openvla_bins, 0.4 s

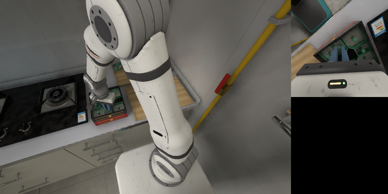R -202 60 699, 0 60 80, -98 -16 12, 11. Base. Camera 688, 0 -60 -80

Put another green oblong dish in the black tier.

128 132 133 128 128 128 15 128 128 128
